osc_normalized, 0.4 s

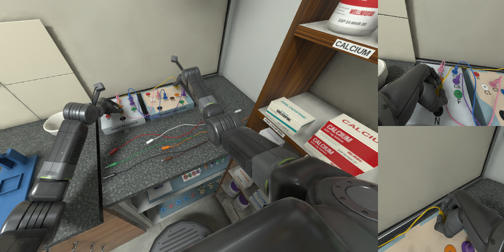R 788 -236 70, 50 46 -73, 68 -73 0, 4, tips 18 33 107, 18 60 108, 6 44 75, -10 40 66, -21 39 59. L 676 78 71, 27 -63 -73, -92 -39 0, 4, tips 18 -33 107, 18 -60 108, 6 -43 74, -10 -41 66, -21 -39 60. Base. Camera 73 -30 531, 61 -25 -75, -37 -93 1

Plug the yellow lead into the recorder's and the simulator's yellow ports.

[0.000, 0.000, 0.000, 0.000, 0.000, 0.000, 0.99, 0.000, 0.016, -0.008, 0.001, -0.023, -0.007, 0.000, 0.000, 0.000, 0.000, 0.000, 0.000, 0.000, 0.000, 0.000, 0.002, 0.000, 0.001, 0.000, 0.000, 0.000, 1.00, 0.000, -0.012, -0.008, 0.005, 0.036, -0.007, 0.000, 0.000, 0.000, 0.000, 0.000, 0.000, 0.000, 0.000, 0.000, 0.000, 0.000, 0.000]
